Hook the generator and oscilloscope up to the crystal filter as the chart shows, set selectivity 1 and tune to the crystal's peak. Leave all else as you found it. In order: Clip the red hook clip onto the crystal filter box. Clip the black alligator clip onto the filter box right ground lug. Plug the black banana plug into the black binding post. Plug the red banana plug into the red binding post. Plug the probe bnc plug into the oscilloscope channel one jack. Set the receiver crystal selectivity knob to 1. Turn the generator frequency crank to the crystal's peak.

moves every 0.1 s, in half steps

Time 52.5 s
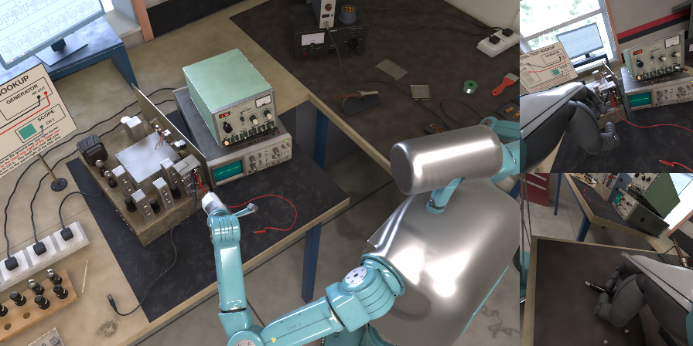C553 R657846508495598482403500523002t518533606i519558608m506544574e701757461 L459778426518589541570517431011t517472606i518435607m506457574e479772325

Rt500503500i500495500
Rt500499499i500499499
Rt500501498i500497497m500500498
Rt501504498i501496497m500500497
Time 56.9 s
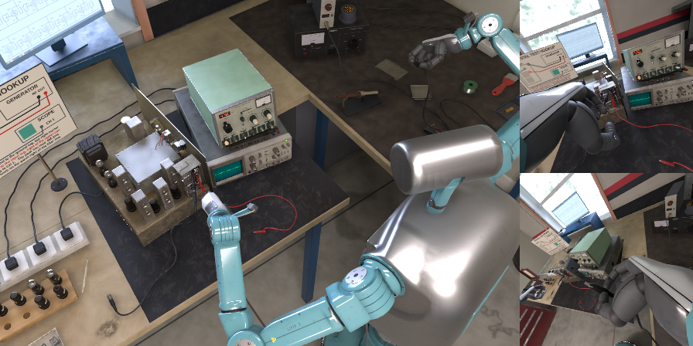C553 R601726512437537432444539573001t518534606i520556608m506545562e689736481 L459778426518589541570517431011t517472606i518435607m506457574e480772325

R401502496478500506500
R406502497478500506500
R407502497478502504500e421560562
R407502497478502504500
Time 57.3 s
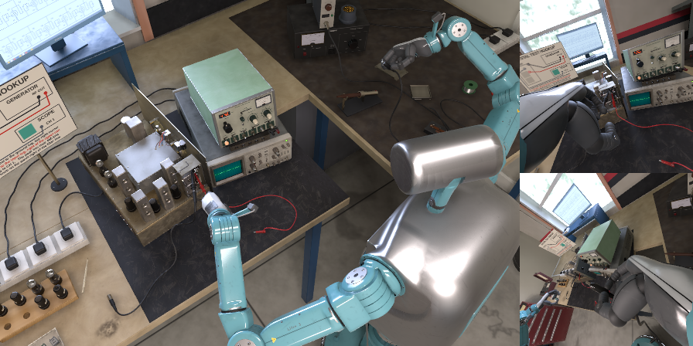C553 R580726511436523427442549566001t518535606i519556608m506545562e674747496 L459778426518589541570517431011t517472606i518435607m506457574e479772325

R407502497478502504500
R419502496482502503500
R437502495486502503500
R462502497490502503500
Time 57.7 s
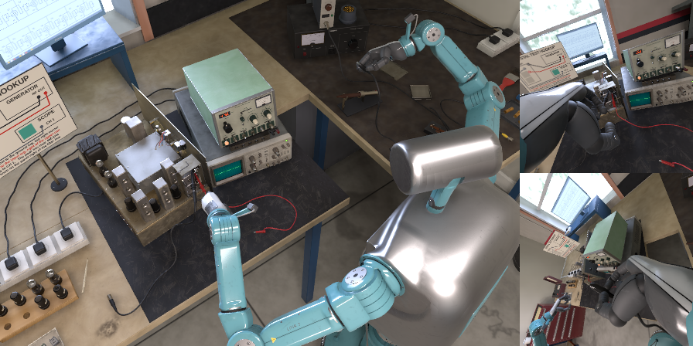C553 R563726510435512425442556559001t518535606i519556608m506545562e659753503 L458778426518589541570517431011t517472606i518435607m506457574e479772325

R484500499
hold
hold
hold
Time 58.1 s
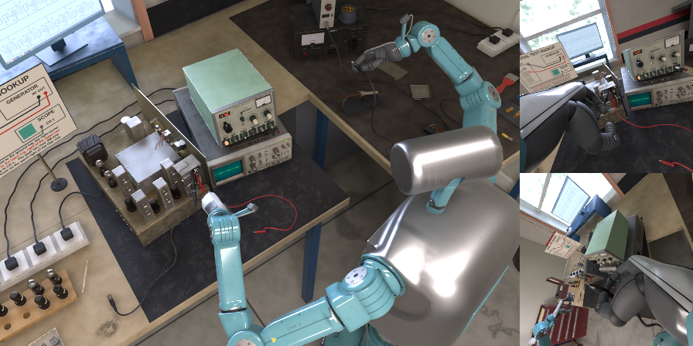C553 R561726510435510425442557558001t519535606i519556608m506545562e657754504 L459778426518589541570517431011t517472606i518435607m506457574e479772325

hold
hold
hold
hold
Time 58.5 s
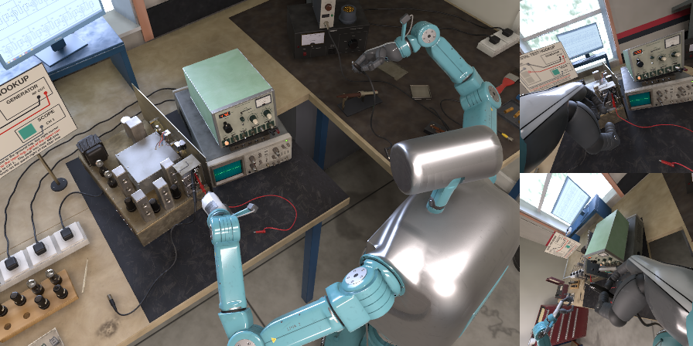C553 R561726510435510425442557558001t519535606i519556608m506545562e657754504 L459778426518589541570517431011t517472606i518435607m506457574e479772325

hold
B500503500
B501512500
R498500498 B503524500
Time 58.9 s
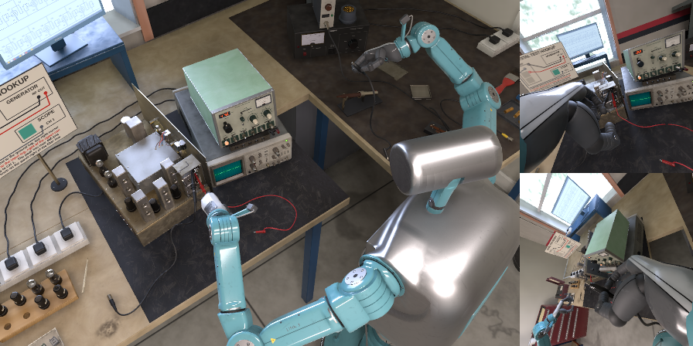C553 R560726509435510425442557558001t519535606i519556608m506545562e656754503 L458778425518590541570517431011t517472606i518435607m506457574e478772324

B504535500
B505544500
B506552500
B507557499
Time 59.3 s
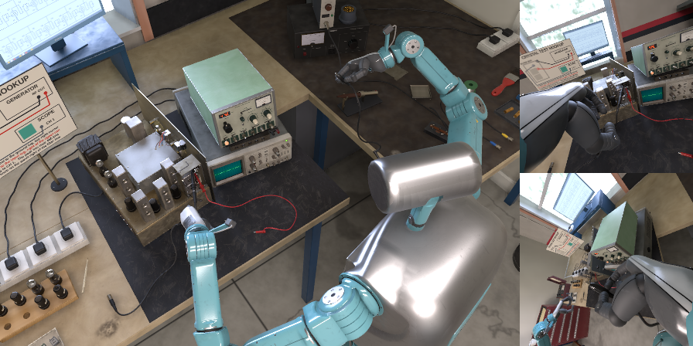C553 R545726497435510425442557558001t519535606i519556608m506545562e641754491 L442778413518589541570517431011t517472606i518435607m506457574e463772312

B507561499
B507563500
B507562500
B507559500
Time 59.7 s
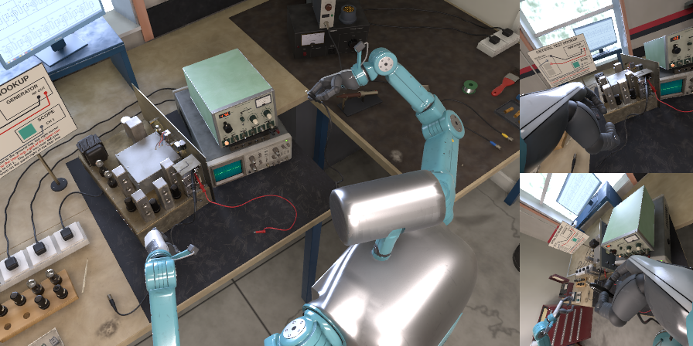C553 R526726481435510425442557558001t519535606i519556608m506545562e619754473 L423778397518589541570517431011t517472606i518435607m506457574e441772294

B507554500
B506547499
B505539499
B503529500
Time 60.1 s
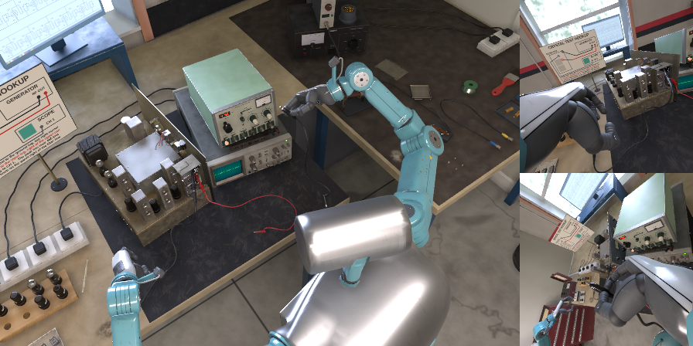C553 R505726465435510425442557558001t519535606i519556608m506545562e602754459 L403778382519589541570517431011t517472606i518435607m506457574e424772281

B502518500
hold
hold
hold
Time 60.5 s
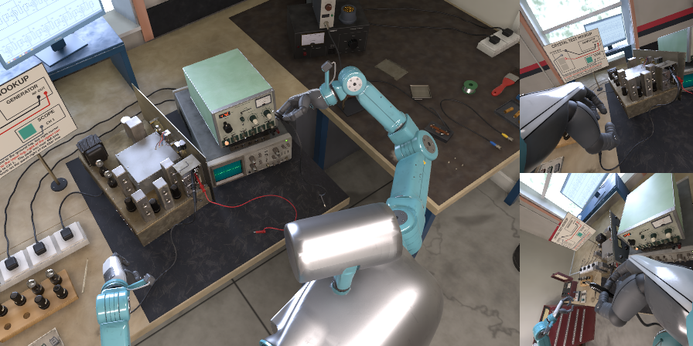C553 R502726463434510425442557558001t519535606i519556608m506545562e599754456 L399778379519589541570517431011t517472606i518435607m506457574e420772278

hold
Rt500508496
hold
hold
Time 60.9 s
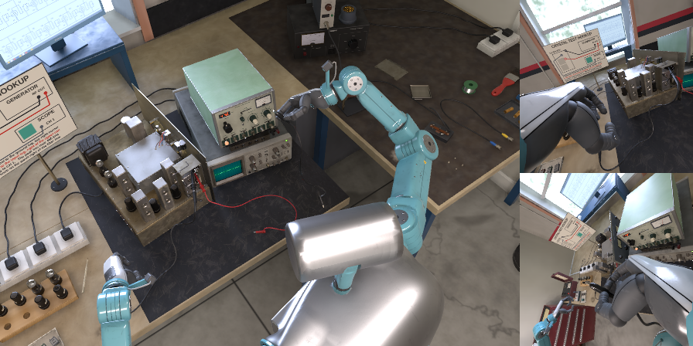C553 R502726463434510425442557558001t518535606i519556608m506545562e599754456 L400778379518589541570517431011t517472606i518435607m506457574e420772278

hold
hold
hold
hold
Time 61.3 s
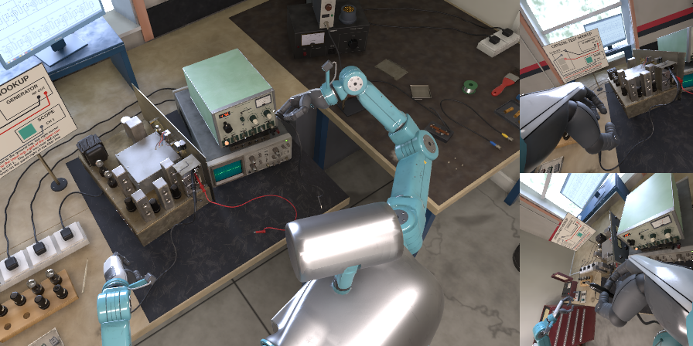C553 R502726463434510425442557558001t518535606i519556608m506545562e599754456 L400778379518589541570517431011t517472606i518435607m506457574e420772278

hold
hold
hold
hold
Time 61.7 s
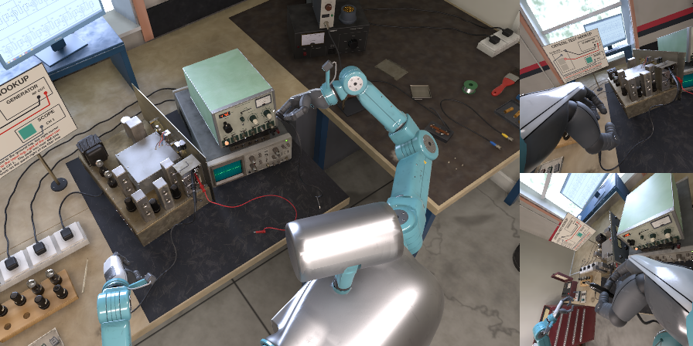C553 R502726463434510425442557558001t518535606i519556608m506545562e599754456 L400778379518589541570517431011t517472606i518435607m506457574e420772278

hold
hold
hold
hold
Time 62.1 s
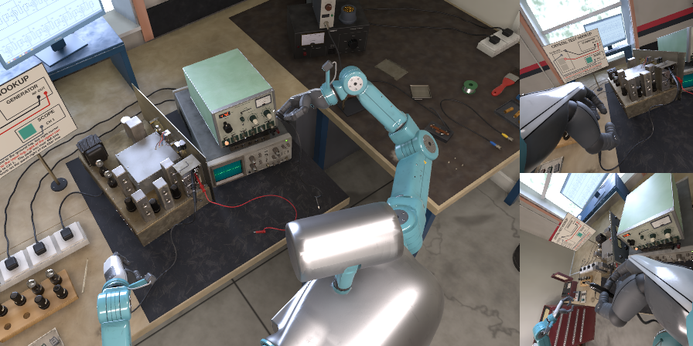C553 R502726463434510425442557558001t518535606i519556608m506545562e599754456 L400778379518589541570517431011t517472606i518435607m506457574e420772278

hold
hold
hold
hold
hold
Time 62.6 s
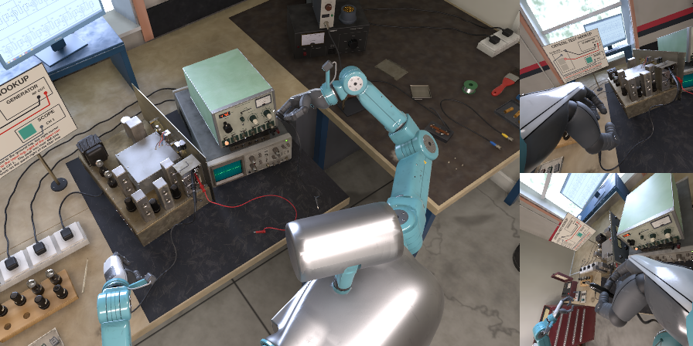C553 R502726463434510425442557558001t518535606i519556608m506545562e599754456 L400778379518589541570517431011t517472606i518435607m506457574e420772278

hold
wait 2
R483514511
R464528523
R443544537
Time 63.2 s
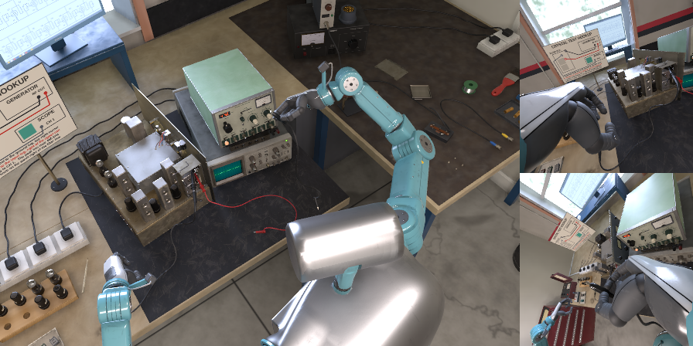C553 R499729465435510425442557558001t518535606i519556608m506545562e595755457 L400778379518589541570517431011t517472606i518435607m506457574e420772278

R429556546
R422562548
R422564548
R425568546
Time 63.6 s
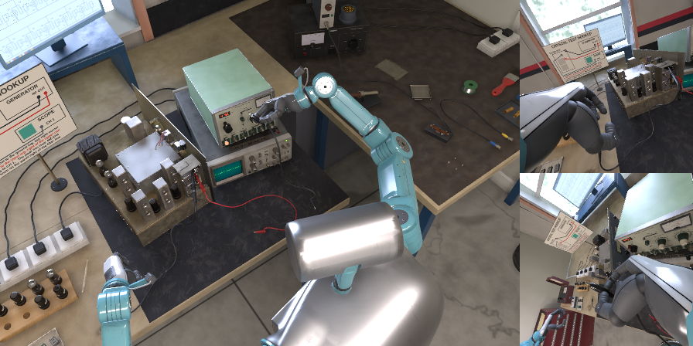C553 R483742475435510425442557558001t518535606i519556608m506545562e580760460 L400778379518589541570517431011t517472606i518435607m506457574e420772278

R433572541
R448580532
R464586525 L500500504
R475590516 L506500520501500508500
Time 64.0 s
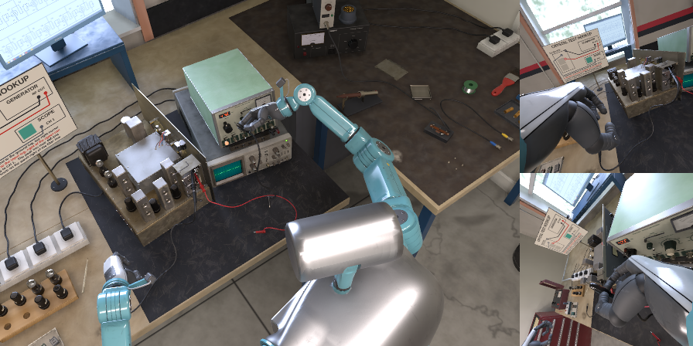C553 R472758482435510425442557558001t518535606i519556608m506545562e569766459 L400778380518589541570517431011t517472606i518435607m506457574e420772278

R483590511 L513502541501500518500
R485592507498502498500e491532489 L519504567502500528500
R482590501494506494500e495530488 L525504586503500534500
R475580484483514487500e503528490 L528502596503500538500
